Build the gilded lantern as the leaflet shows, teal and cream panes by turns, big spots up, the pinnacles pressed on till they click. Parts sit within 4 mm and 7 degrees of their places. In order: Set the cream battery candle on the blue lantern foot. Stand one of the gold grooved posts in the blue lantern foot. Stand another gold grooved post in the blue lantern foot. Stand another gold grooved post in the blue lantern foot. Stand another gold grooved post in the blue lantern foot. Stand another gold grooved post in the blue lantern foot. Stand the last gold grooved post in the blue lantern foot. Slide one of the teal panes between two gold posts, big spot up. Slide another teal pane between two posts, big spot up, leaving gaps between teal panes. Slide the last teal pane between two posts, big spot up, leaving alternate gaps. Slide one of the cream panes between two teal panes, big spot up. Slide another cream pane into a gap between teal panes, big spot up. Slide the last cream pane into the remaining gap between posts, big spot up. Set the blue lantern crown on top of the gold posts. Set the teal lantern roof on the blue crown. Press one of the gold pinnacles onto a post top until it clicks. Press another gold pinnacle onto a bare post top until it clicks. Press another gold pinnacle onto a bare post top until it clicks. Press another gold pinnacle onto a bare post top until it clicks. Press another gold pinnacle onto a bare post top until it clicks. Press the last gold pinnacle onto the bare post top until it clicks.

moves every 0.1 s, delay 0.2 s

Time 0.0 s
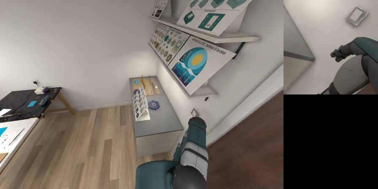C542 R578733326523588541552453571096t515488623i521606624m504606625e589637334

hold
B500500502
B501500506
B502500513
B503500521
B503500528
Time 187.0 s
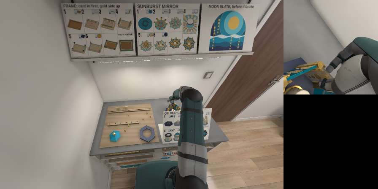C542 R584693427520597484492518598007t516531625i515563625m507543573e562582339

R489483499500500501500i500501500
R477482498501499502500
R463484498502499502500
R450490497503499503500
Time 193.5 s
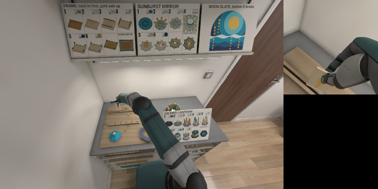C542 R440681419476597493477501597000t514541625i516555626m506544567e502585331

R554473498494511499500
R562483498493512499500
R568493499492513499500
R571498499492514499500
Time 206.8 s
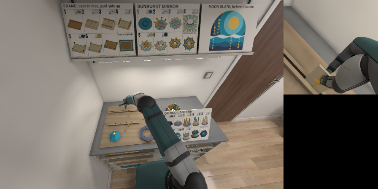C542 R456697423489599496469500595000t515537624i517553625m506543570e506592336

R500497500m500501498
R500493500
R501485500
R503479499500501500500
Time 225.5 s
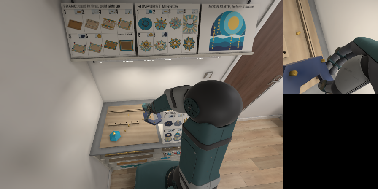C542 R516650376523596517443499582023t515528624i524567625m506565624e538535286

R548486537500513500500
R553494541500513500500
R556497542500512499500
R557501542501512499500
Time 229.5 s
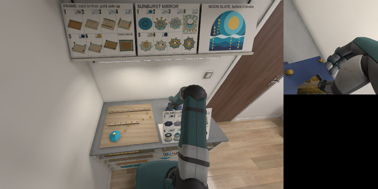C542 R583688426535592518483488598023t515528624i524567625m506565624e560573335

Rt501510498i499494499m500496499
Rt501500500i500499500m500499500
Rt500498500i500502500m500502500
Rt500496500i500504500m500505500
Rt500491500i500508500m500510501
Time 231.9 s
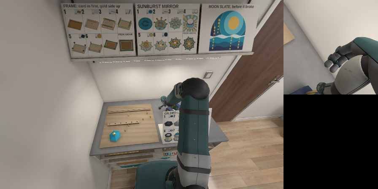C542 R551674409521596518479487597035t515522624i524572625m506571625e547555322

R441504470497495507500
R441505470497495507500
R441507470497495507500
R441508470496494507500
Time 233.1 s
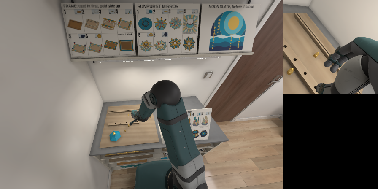C542 R475683370490599503458493590036t515522624i524572626m506572625e516553313

R441509469494494505500
R442508470495494504500
R448508473495495503500
R455506477496496503500
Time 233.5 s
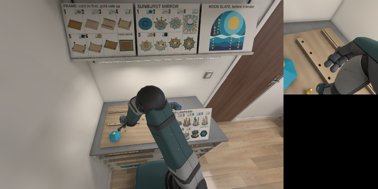C542 R454687359485599495451497587036t515522624i524572626m506572625e504557309

R468504483497498502500
R480502488498499502500
R490501494499499501500
hold
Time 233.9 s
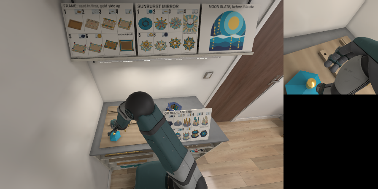C542 R440689352483598489447500585036t515522624i524572626m506572625e498560307

hold
R500500499
hold
hold
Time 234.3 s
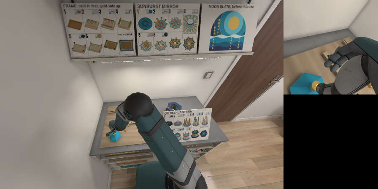C542 R439689351483598489447500585036t515522624i524572626m506572625e497560307

R500504501
R500509501
R500518501
R500524500
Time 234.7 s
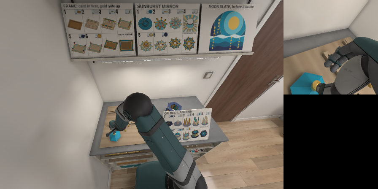C542 R439690352483598489447500585036t515522624i524572626m506572625e496561308

R500526500
R501524500t500504500i500493499m500495500
R501517500
R500510500
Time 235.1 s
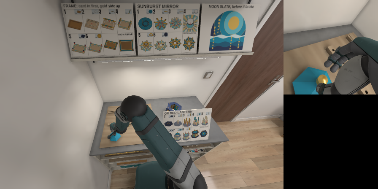C542 R439701352483598489447500585034t515522624i524571626m506571625e492569311

R500505500t500503500i500496500m500495500
Rt500503500
hold
Rt500503500i500496500m500496500
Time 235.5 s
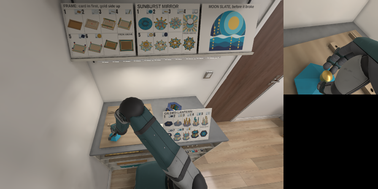C542 R439704352483598489447500585023t515526624i524564625m506564625e491571312

Rt500503500
Rt500503500
Rt500499500i499500500m500499500
Rt500510497i499495498m500495497
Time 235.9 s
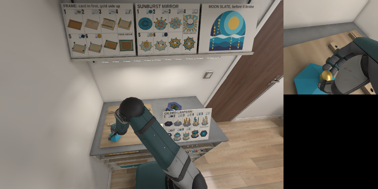C542 R439704352483598489447500585018t516529624i524561625m506562625e491571312

Rt502522493i498490496m500490495
Rt503530488i498486494m499486493
Rt503528489i498487495m499487494
Ri498486495m499486494
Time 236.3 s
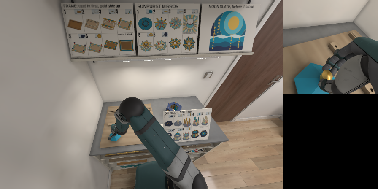C542 R439704352483598489447500585014t516531623i523560625m506560624e491571312

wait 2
R500500500502496497500t502524491i497487496m500488495
R499500499504491495500t501522492i497488496m500489496
R498500499506487492500t501520493i498489496m500490496
R498500498507484491500t501518494i498490496m500491496
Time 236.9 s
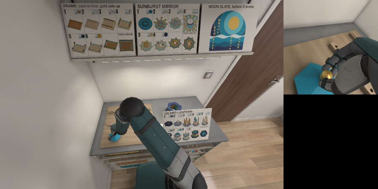C542 R439704352485598490444500583013t516532624i524560625m506560625e491571312

R498500498509482490500t501516495i499491497m500492497
R498500497510481491500t500514496i499493498m500493497
R498500498510481492500
R499500498510482492500t500513496m500493497
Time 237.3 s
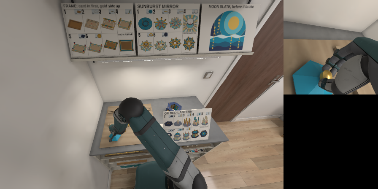C542 R439704351499600500426500567014t516531624i524559625m506560625e490571311

R500500498509485494500
R500500498507488496500
R500498499504493498500
R500494500500499500500t500514495
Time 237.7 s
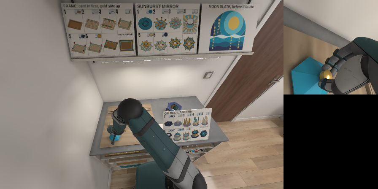C542 R439704351508599514412500547014t516531624i525560625m506560625e489570310

R501487501494510504500
R503483503489518506500
R507485505491515505500t501516495i498492497m500492496
R512489506496508502500t502517495i498491497m499491496
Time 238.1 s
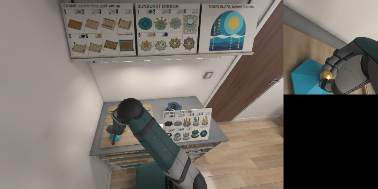C542 R439700351506599511415500552014t515531623i525559625m506560625e491567309

R523488511500506501500
R536485516500508500500t502518494m499491495
R548482521500510500500i497491496
R555483524500512500500t502517495
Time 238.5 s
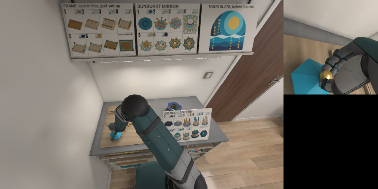C542 R446695354504600505423500564014t515532624i525559625m505560625e498562310

R559484526500513500500m500491496
R560485527500514499500t502520493i498489496m500490496
R561486527500514499500t502521492
R562486527500515499500
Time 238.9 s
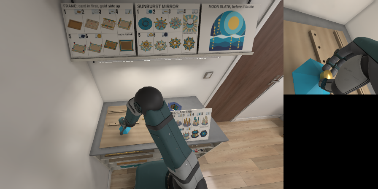C542 R471687365504600504438500578014t516531624i523560625m505560625e511555311

R562486527500515500500t502520493
R563486527500515500500
R562487527500515499500
R563487528500515499500t501518494
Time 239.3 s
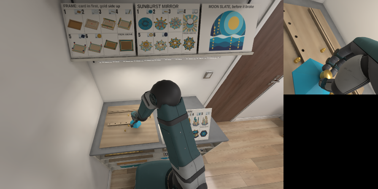C542 R492682374505600503454500589013t516532624i524560625m505560625e524550312

R563486528500515499500
R563485527501515499500t501517495i498490497m500491496
R563486526501514499500t501516495
R563486527500514499500m500492496
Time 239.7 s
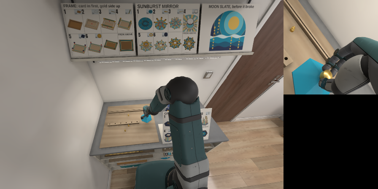C542 R517676385506600501474501597013t515532624i524560625m505560625e535548312

R563486527500514500500t501515495i499491497
R563486527500513500500i499492497m501493497
R563488527500512499500t500514495
R563491526501512499500
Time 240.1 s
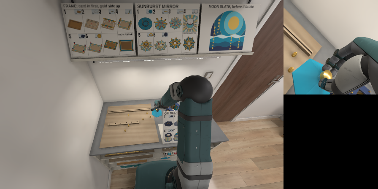C542 R542671395506600500494500600014t515531624i524560625m505560625e545548313

R563496526501512499500
R562500525500511500500t501517494i498491497m499492496
R556505522500509499500t502519494m499491496
R548507519501507499500t502520493i498490496m499490495
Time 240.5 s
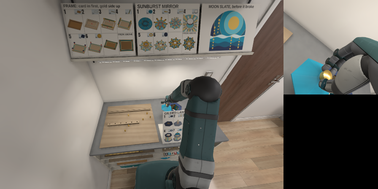C542 R567668406506600499511500599014t515531624i524559625m507560625e555552318

R534505514501505499500
R521503508500503500500
R510501503
hold
